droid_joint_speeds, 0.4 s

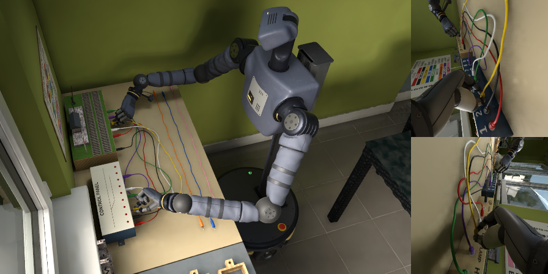R joints 18 36 -5 82 85 -51 -119, 638 -329 46, 82 -2 -57, 7 100 6, 0, tips 14 36 124, 17 56 126, 7 45 63, -10 43 56, -22 42 51. L joints 35 32 -39 83 73 -38 -100, 672 147 46, 82 -5 -57, 7 100 1, 0, tips 13 -36 124, 16 -56 126, 6 -45 63, -10 -43 56, -22 -42 51. Torso joints 683. Base. Camera 798 962 1413, -29 -59 -76, -92 38 5

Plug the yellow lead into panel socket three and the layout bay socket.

[0.06, -0.02, -0.02, -0.08, 0.00, -0.01, -0.03, 1.00, 0.001, 0.003, -0.001, 0.001, -0.003, -0.001, 0.000, 0.000, 0.000, 0.000, 0.000, 0.000, 0.000, 0.000, 0.000, 0.04, -0.04, 0.00, -0.09, 0.05, -0.01, -0.07, 1.00, 0.001, -0.005, -0.004, 0.002, 0.004, -0.004, 0.000, 0.000, 0.000, 0.000, 0.000, 0.000, 0.000, 0.000, 0.000, 0.000, 0.000, 0.000, 0.000]
